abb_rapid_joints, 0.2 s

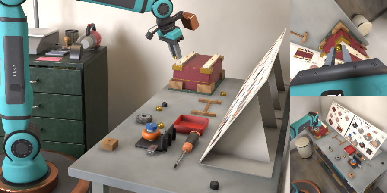R joints -59 -3 105 9 56 -23, 366 568 958, 8 39 -92, -98 20 0, 22. Camera 1404 -650 1329, -67 67 -33, 70 71 1
MoveAbsJ [-59.2,-3.1,105.2,9.0,56.0,-23.2], vmax, fine, tool0;
g_MoveTo 22.2;

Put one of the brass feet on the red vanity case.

MoveAbsJ [-59.8,-0.5,103.3,14.0,56.1,-34.0], vmax, fine, tool0;
g_MoveTo 0.4;
